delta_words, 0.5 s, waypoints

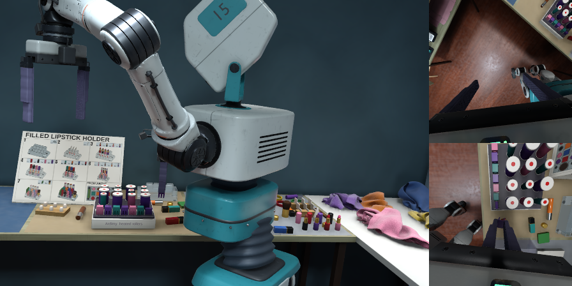R -152 464 1487, -1 100 1, -6 -1 100, 18. L -357 148 964, 0 100 0, 56 0 83, 128. Base. Camera 1390, 2 18 98, 100 -9 0

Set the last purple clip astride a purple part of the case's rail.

R left 41 down 22 near 19 ccw 9 close 17 L right 0 tipaway 0 B500500500
